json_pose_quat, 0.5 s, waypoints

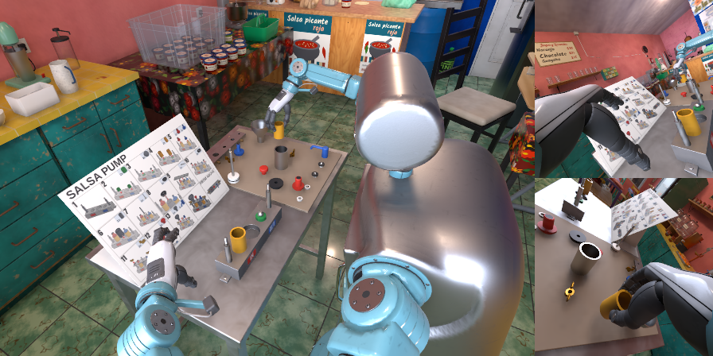R 521 -507 102, 0 0 -100, 60 80 0, 34, tips 15 23 124, 21 72 125, 4 72 125. L 488 193 176, 15 -62 -77, -64 53 -56, 96, tips 15 12 123, 21 -106 124, 4 -106 125. Base. Camera 153 509 730, 30 -71 -63, -93 -36 -3
{"right": {"position": [0.521, -0.507, 0.102], "rotation": [0.001, 0.319, 0.948, 0.000], "gripper": 0.034, "thumb": [0.015, 0.023, 0.124], "index": [0.021, 0.072, 0.125], "middle": [0.004, 0.072, 0.125]}, "left": {"position": [0.488, 0.193, 0.176], "rotation": [0.048, 0.348, -0.873, 0.338], "gripper": 0.096, "thumb": [0.015, 0.012, 0.123], "index": [0.021, -0.106, 0.124], "middle": [0.004, -0.106, 0.125]}, "base": [0.000, 0.000, 0.000]}

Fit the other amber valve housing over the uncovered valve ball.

{"right": {"position": [0.501, -0.418, 0.177], "rotation": [-0.001, 0.395, 0.919, 0.000], "gripper": 0.019, "thumb": [0.016, 0.041, 0.120], "index": [0.021, 0.059, 0.122], "middle": [0.004, 0.066, 0.123]}}
